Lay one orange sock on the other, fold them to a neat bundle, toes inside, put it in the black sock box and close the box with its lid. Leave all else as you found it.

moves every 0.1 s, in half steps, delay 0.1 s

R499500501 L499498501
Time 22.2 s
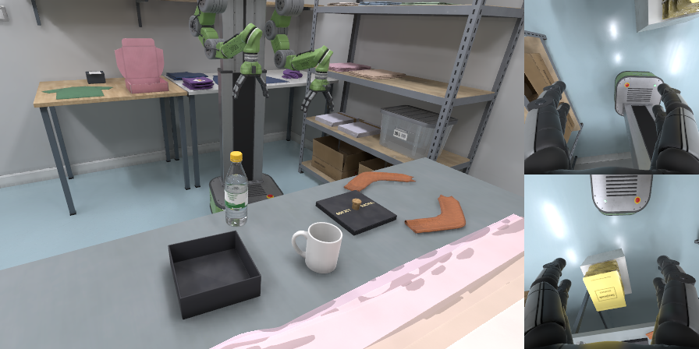C526 R490581615500600500596500530126t518426647i518574647m482574647r482426647e444538674 L575601644500600500404500471126t518574647i518426647m482426647r482574647e535550709

hold
hold
R499498501
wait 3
B502501500
B506505500
B513510501
B520515501
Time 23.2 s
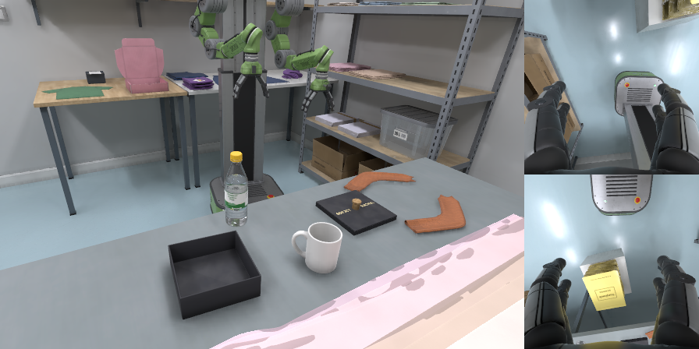C526 R491580615500600500596500530126t518426647i518574647m482574647r482426647e445538673 L576601643500600500404500471126t518574647i518426647m482426647r482574647e536550708

B528521502
B534526502
L506504497 B540530502
B544533502
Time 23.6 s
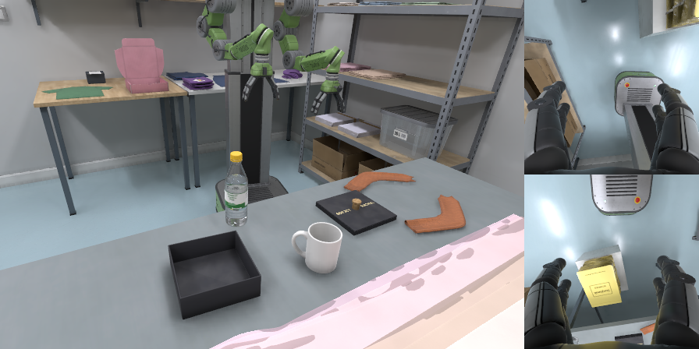C526 R502580607500600500595500530126t518426647i518574647m482574647r482426647e457538665 L586601636500600500404500471126t518574647i518426647m482426647r482574647e547550700

B548537502
B552539503
B555541503
B557543503
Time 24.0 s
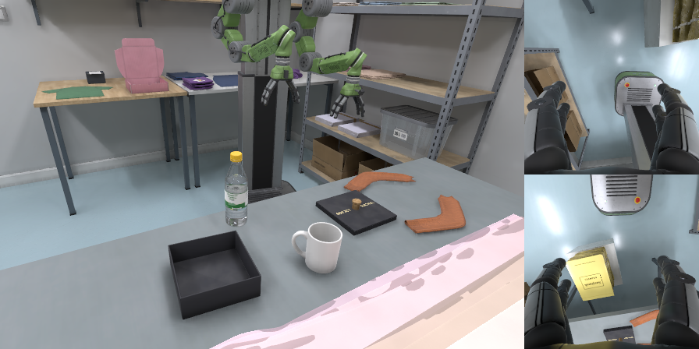C526 R526580590500600500595500531126t518426647i518574647m482574647r482426647e477538650 L610601620500600500405500470126t518574647i518426647m482426647r482574647e567550686

B557544503
B558544503
B557543503
B555541503
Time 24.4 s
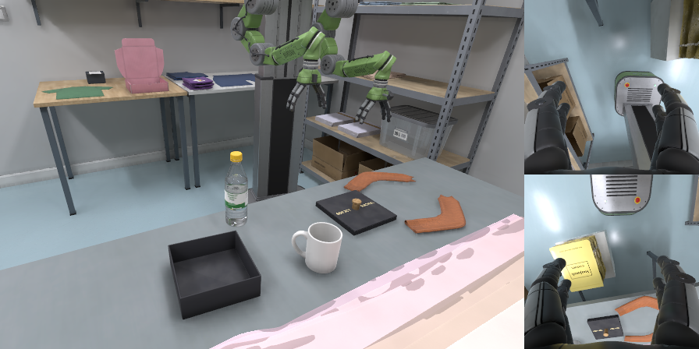C526 R550581574500600500595500532126t518426647i518574647m482574647r482426647e502538632 L633602605500600500405500469126t518574647i518426647m482426647r482574647e592550669

B552540503
B549537502
B544534502
B539530502
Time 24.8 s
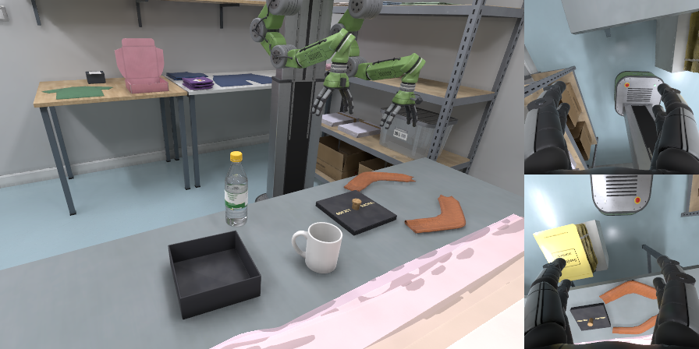C526 R576581557500600500595500532126t518426647i518574647m482574647r482426647e526538616 L659602588500600500405500469126t518574647i518426647m482426647r482574647e615550653

B534526502
B528520502
B521516501
B514511500
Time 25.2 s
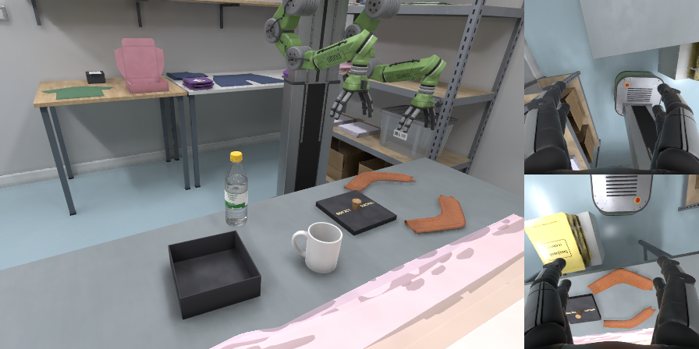C526 R591581547500600500594500533126t518426647i518574647m482574647r482426647e541538606 L674602579500600500405500468126t518574647i518426647m482426647r482574647e630550643

B507505500
R496498504 B506502500
B512502498
B523505495
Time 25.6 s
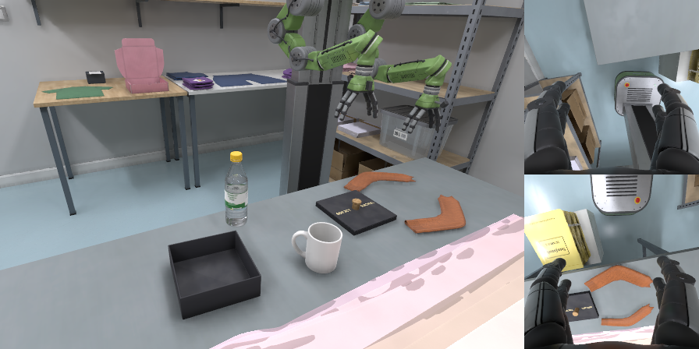C526 R593580545500600500594500533126t518426647i518574647m482574647r482426647e545538603 L677601577500600500405500468126t518574647i518426647m482426647r482574647e634550640

B535508493
B544510491
B551511490
B555512489
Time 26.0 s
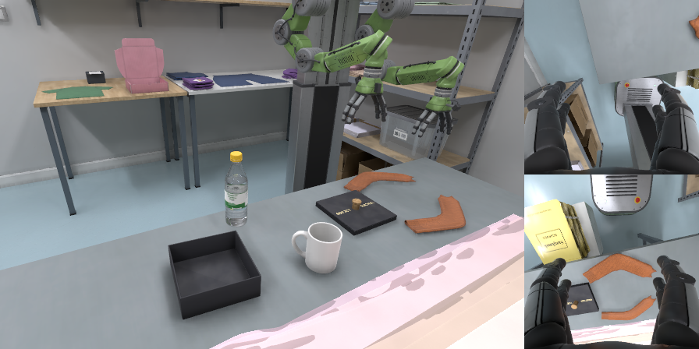C526 R599580531500600500595500531126t518426647i518574647m482574647r482426647e552538591 L683601561500600500405500470126t518574647i518426647m482426647r482574647e642551627

B556512489
B554511489
B550511490
B544510492
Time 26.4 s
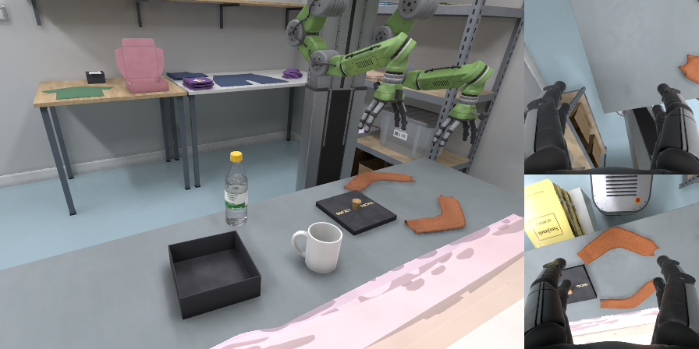C526 R607581512500600500596500528126t518426647i518574647m482574647r482426647e562538572 L692602539500600500404500473126t518574647i518426647m482426647r482574647e653550605

B536508493
B525505495
B514503497
hold
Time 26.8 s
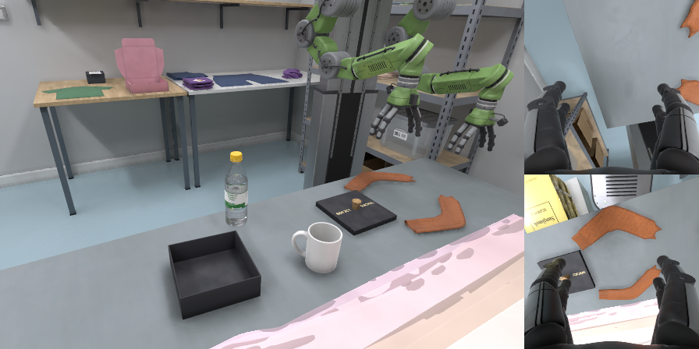C526 R613581497500600500597500526126t518426647i518574647m482574647r482426647e569538559 L699602522500600501403500475126t518574647i518426647m482426647r482574647e660550590

hold
hold
hold
hold
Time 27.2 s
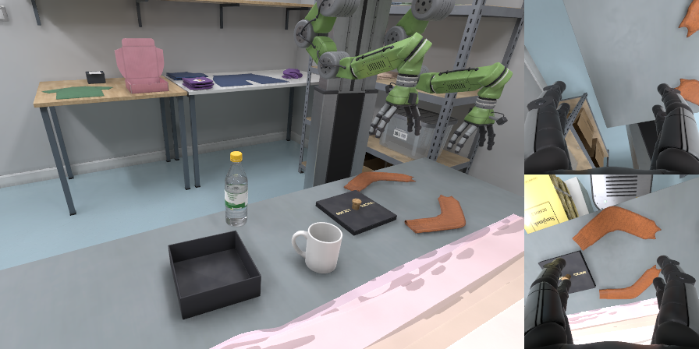C526 R612580498500600500597500526126t518426647i518574647m482574647r482426647e569538558 L698601523500600500403500475126t518574647i518426647m482426647r482574647e661550589

hold
hold
hold
hold
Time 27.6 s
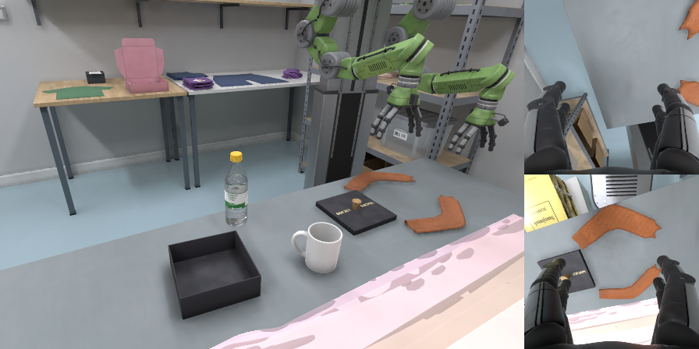C526 R613581497500600500597500526126t518426647i518574647m482574647r482426647e569538558 L698602522500600500403500475126t518574647i518426647m482426647r482574647e661550588

hold
R499510501e500510500 L499510501e501510499
R500526500e500526500 L500526500e501526499
R500542500e500542500 L500542500e500540500
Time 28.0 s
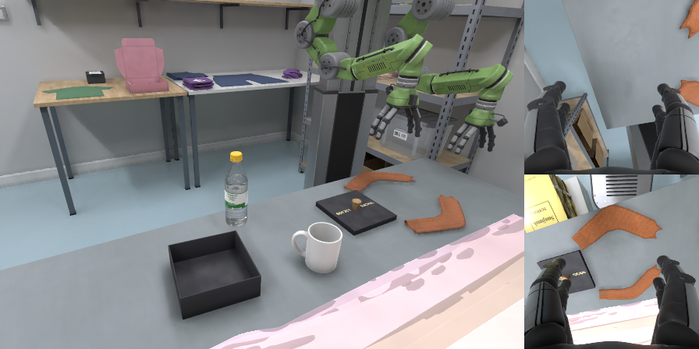C526 R613582497500600500597500526126t518426647i518574647m482574647r482426647e569538558 L698603522500600500403500475126t518574647i518426647m482426647r482574647e661551588

R500550500e500548500 L500550500e500546500
R499550501e500550500 L499550501e500548500
R499542501e500546500 L499542501e500546500
R499530501e500536500 L499530501e500540500
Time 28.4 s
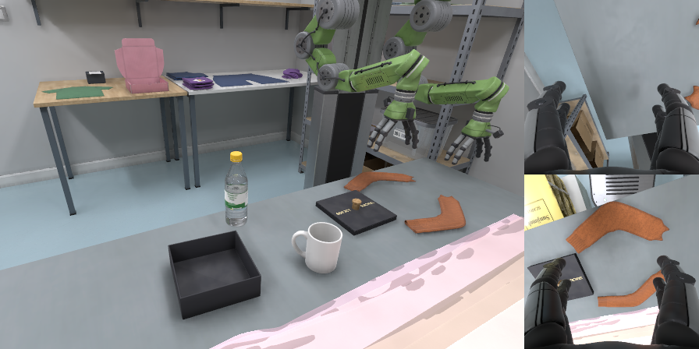C526 R613593497500600500597500526126t518426647i518574647m482574647r482426647e569548558 L698613522500600500403500475126t518574647i518426647m482426647r482574647e661560588

R500514503 L499514501
hold
hold
hold
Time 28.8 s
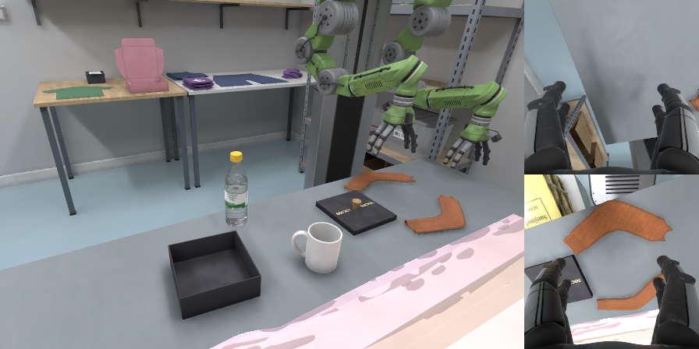C526 R613595497500600500597500526126t518426647i518574647m482574647r482426647e569553558 L698616522500600500403500475126t518574647i518426647m482426647r482574647e661565588

hold
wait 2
Re500498500 Le501514499
Rt500502500i500498500m500498500r500502500 Lt500498500i500502500m500502500r500498500
R493504502500498500500t500508500i500492500m500492500r500508500 L489500501500502500500t500492500i500508500m500508500r500492500
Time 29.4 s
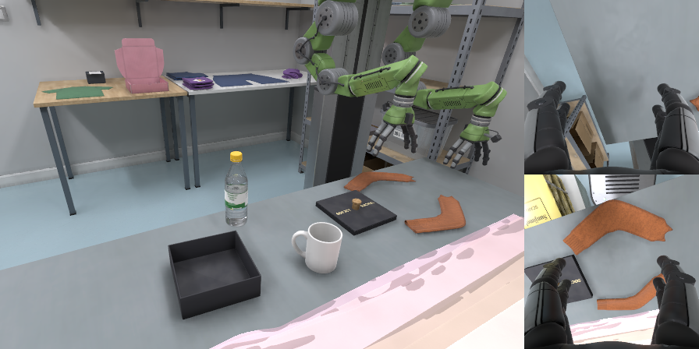C526 R613596497500600500597500526126t518426647i518574647m482574647r482426647e569552558 L698617522500600500403500475126t518574647i518426647m482426647r482574647e661566588

R489506501500496500500t500512500i500488500m500488500r500512500 L476500500500504500500t500488500i500512500m500512500r500488500
R485514502500494500500t500511500i500489500m500489500r500511500 L463502499500506500500t500489500i500511500m500511500r500489500
R499498501500500500500t500508499i500489499m500489499r500511499 L499498501500500500500t500492500i500511500m500511500r500489500
Rt500506500i500489500m500489500r500511500 Lt500494500i500511500m500511500r500489500
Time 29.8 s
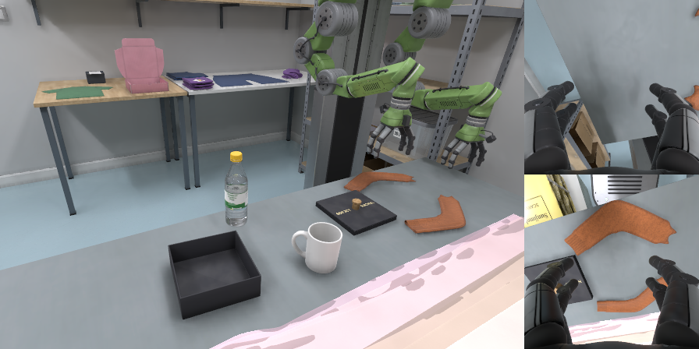C526 R611598497500600500596500529106t518439647i518561647m482561647r482439647e569553559 L693617522500600501402500478106t518561647i518439647m482439647r482561647e660567590

Rt500505500i500489500m500489500r500511500 Lt500495500i500511500m500511500r500489500
Rt500506500i500488500m500488500r500512500 Lt500495500i500511500m500511500r500489500
R499500501t500507500i500489500m500489500r500511500 Lt500493500i500511500m500511500r500489500
Rt500508500i500489500m500489500r500511500 Lt500492500i500511500m500511500r500489500
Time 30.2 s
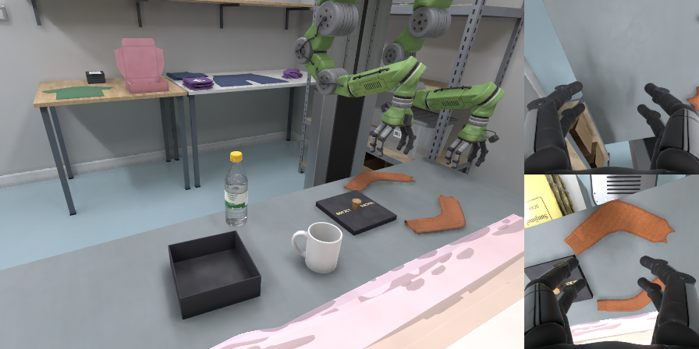C526 R612596497500600500596500527088t518445647i518549647m482549647r482451647e569553558 L696617522500600500403500476089t518555647i518450647m482450647r482550647e661567589

Rt500509500i500488500m500488500r500512500 Lt500491500i500512500m500512500r500488500
Rt500509500i500488500m500488500r500512500 Lt500491500i500512500m500512500r500488500
Rt500509500i500488500m500488500r500512500 Lt500491500i500512500m500512500r500488500
Rt500509500i500489500m500489500r500511500 Lt500492500i500512500m500512500r500488500
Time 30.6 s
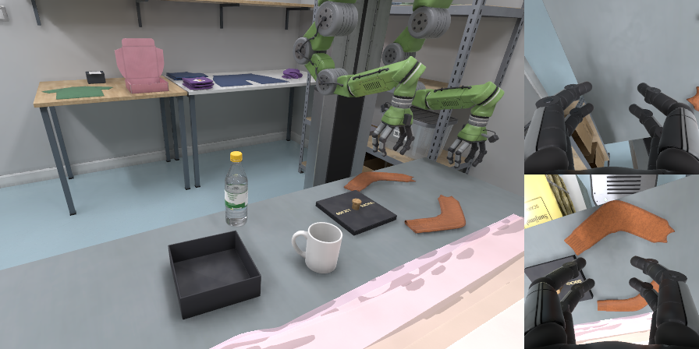C526 R612596497500600500596500527060t518457647i518533647m482533647r482467647e569553558 L696616522500600500403500477061t518543647i518466647m482466647r482534647e661567589

Rt500512500i500495500m500495500r500505500 Lt500489500i500506500m500506500r500494500
Rt500512500i500496500m500496500r500504500 Lt500488500i500505500m500505500r500495500
Ri500499500m500499500r500501500 Lt500488500
Rt500505498i500488497m500488497r500512497 Lt500495498i500511497m500511497r500489497
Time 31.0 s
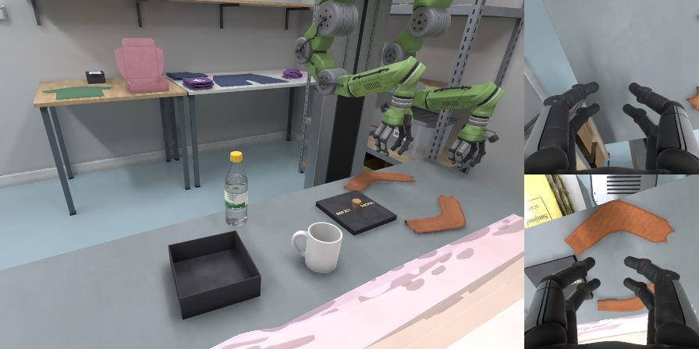C526 R612596497500600500596500527041t518469647i518526647m482526647r482474647e569553558 L696616522500600500403500477042t518532647i518474647m482474647r482526647e661567589

Rt500502500i500499500m500499500r500501500 Lt500498500i500501500m500501500r500499500
R497502503t500505499i500494498m500494498r500506498 L496500496t500498500i500499500m500499500r500501500
R490508502500496500500t500512497i500487495m500487495r500513495 L488500481500504500500
R482514502500492500500t500501501i500503501m500503501r500497501 L476500464500508500500
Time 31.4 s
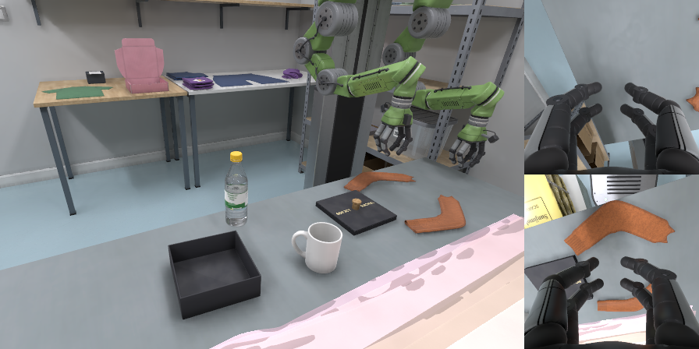C526 R612597497500600500596500528027t518476646i518520645m482520645r482480645e569553558 L695617521500600501403500477032t518525647i518477646m482477646r482523646e661567589

R475522501500490500500e491522513 L458500448499512499500e508498485
R468528503500488500500e495516506 L435500449497514500500e506502478
R459536503500484500500t500498500e495504509 L416502467499516501500e500504494
R453540504499482499500e491496513 L405502489500518500500e495502509
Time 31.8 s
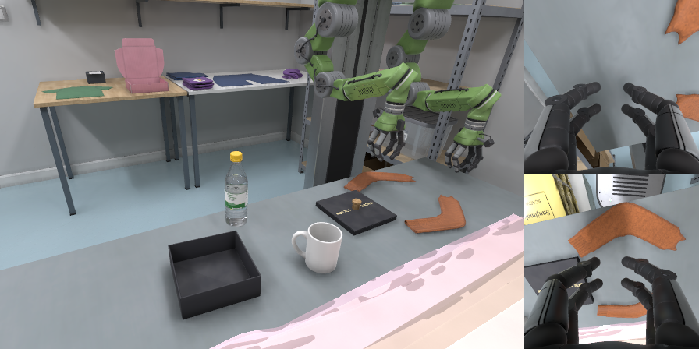C526 R606602497500600501594500535030t518476647i518523647m482523647r482477647e567556560 L685617511501600500401501486032t518524647i518476646m482476646r482524646e663567584

R452542505499480499500 L397504504500518500500
R452542505499480499500 L397504512499516501500
R453542504497480500500 L400504518499516501500
R455540502497482500500 L402506522500514503500
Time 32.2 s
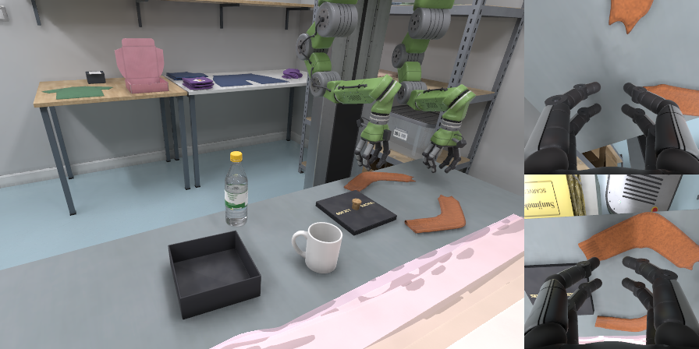C526 R596611497501600501587499549031t518476646i518523647m482523647r482477647e564557566 L664618512501600500400501498032t518524647i518476646m482476646r482524646e662567587

R460534502500484500500 L406506526500514503500
R468528503500488500500 L418504525500512503500
R478522504499490501500 L436504520500510503500
R485512502499494501500 L457502515500506503500
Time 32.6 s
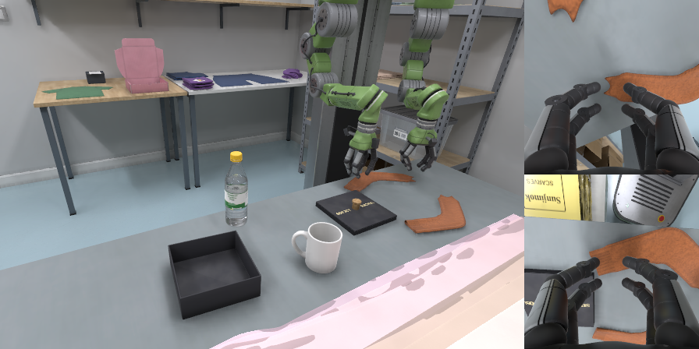C526 R588618498501600500582499558031t518476646i518523647m482523647r482477647e563559570 L645619516501600499400501508032t518524647i518476646m482476646r482524646e662566591

hold
R499502501 L494500503
hold
hold
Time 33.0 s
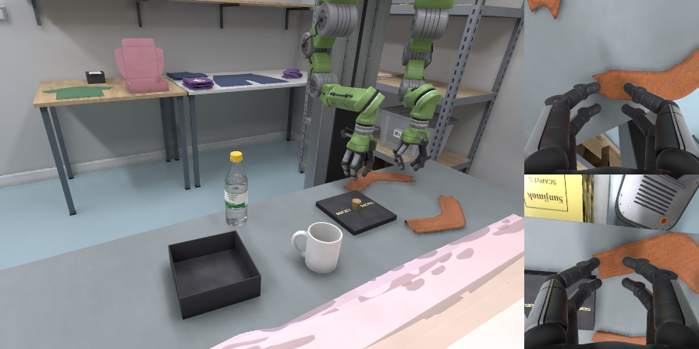C526 R587620498500600500581500559031t518476646i518523647m482523647r482477647e563559571 L641619517500600500400500510032t518524647i518476646m482476646r482524646e663565591

R499516499500498500500 L500518500
R500534497 L500536500
R500542497 L500542500
R499536499 L499536499
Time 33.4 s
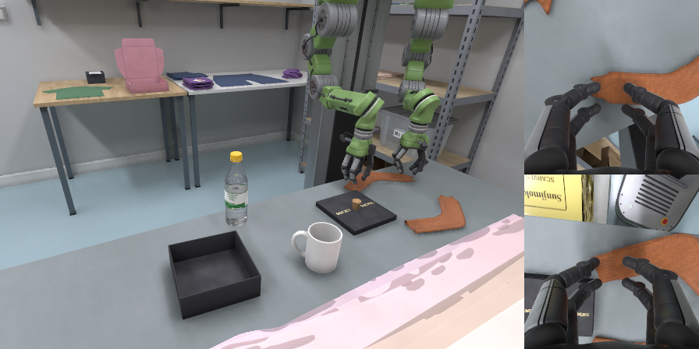C526 R587624497500600500580500560031t518476646i518523647m482523647r482477647e563560571 L641624517500600500400500510032t518524647i518476646m482476646r482524646e663567591

R499532501499498499500 L499532501
R500524503t500502500i500497500m500497500r500503500 L500524503t500497500i500502500m500502500r500498500
R503514503t500504500i500495500m500495500r500505500 L497514503t500495500i500505500m500505500r500495500
R503506506t500504500i500495500m500495500 L494504503t500495500
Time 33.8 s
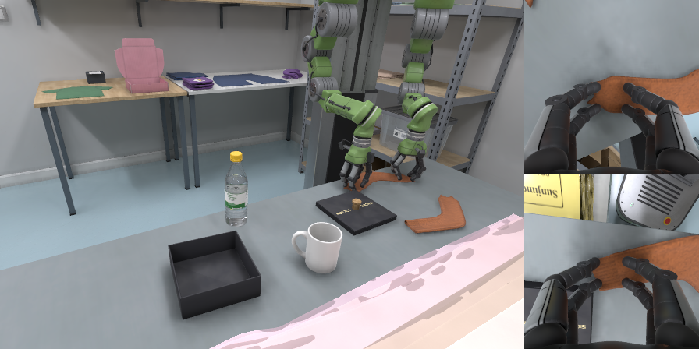C526 R587630497501600500580500561029t518477646i518522647m482522647r482478646e564563571 L641630517500600500400500510029t518522647i518477646m482477646r482523646e663569591

R505506507t500504500i500495500m500495500r500505500 L494504503t500495500i500505500m500504500r500496500
R506506505501500501500t500504500i500495500m500495500r500504500 L496504502t500495500i500505500m500504500r500496500
R504506504t500504500i500495500m500495500r500504500 L493504502t500495500m500504500r500496500
R503504506t500504500i500496500m500495500r500504500 L493504502t500495500i500504500m500504500r500496500
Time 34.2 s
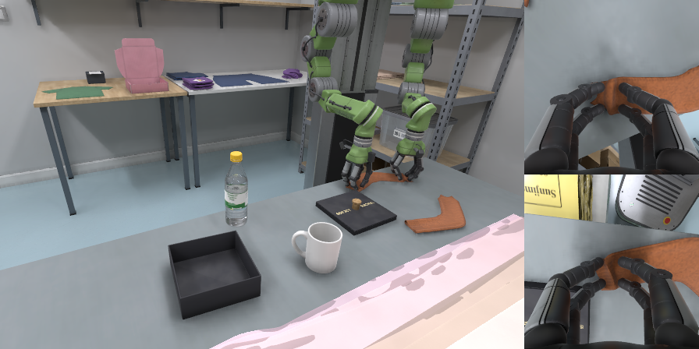C526 R588630498501600500580500561018t518482646i518516646m482516646r482484646e563563571 L639630517500600499400500510017t518516647i518483646m482482646r482518646e663569591

R505504507t500504500i500496500m500496500 L494504503t500495500i500504500m500504500r500496500
R505504507t500504500i500496500m500496500r500503500 L494504503t500496500i500504500m500504500
R503504506t500504501i500496501m500496501r500503501 L494504503t500496501i500504501r500497501
R505504507t500504501i500496501m500496501r500503501 L494504503t500496501i500504501m500503501r500497501
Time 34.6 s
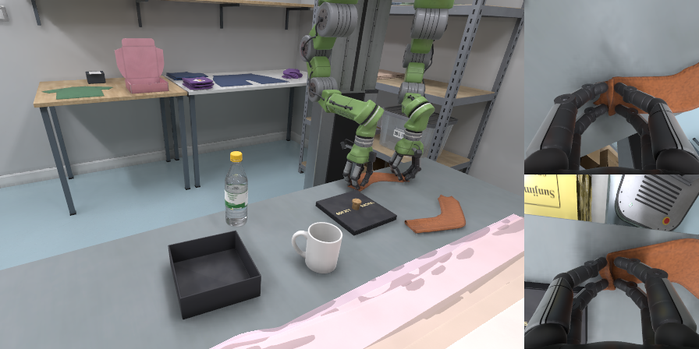C526 R589630498500600500580500561008t518487646i518511646m482511646r482487646e563563571 L638630517500600499400500510006t518510646i518488646m482487646r482513646e663569591

R505504507t500505500i500496500m500496500r500503501 L494504503t500495500i500504500m500503501r500497501
R505506507t500506499i500495500m500495500r500505500 L494504503t500494500i500506500m500504501r500496501
Rt500506499i500495500m500495500r500505500e499514501 Lt500494499m500505500r500495500e498508496
Rt500506499i500495500m500495500r500505500 Lt500494499i500502499m500506500r500495500
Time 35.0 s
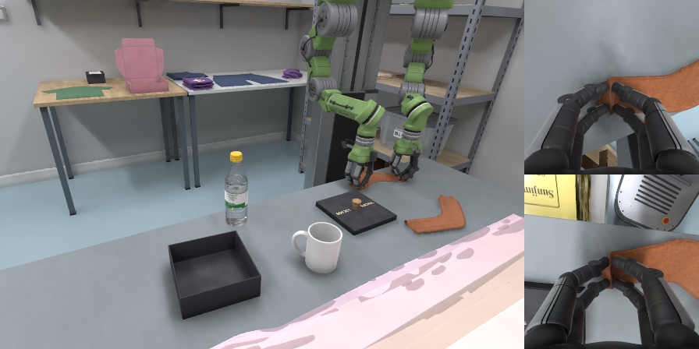C526 R590630499500600499580500561001t518491647i518508647m482507647r482490647e563563571 L637630517500600499400500510001t518506648i518489648m482490647r482509647e663568590

Rt500502499i500499499m500493499r500501499 Lt500498498m500507499r500494499
Rt500509496i500489495m500489495r500511495 Lt500498499m500507499r500493499
R500508503t500515493i500481491m500481490r500520491 Lt500496498i500506498m500505498r500495498
Rt500520490i500474486m500475485r500527486 Lt500489495i500514494m500514493r500487493
Lt500484492i500522489m500522488r500478488
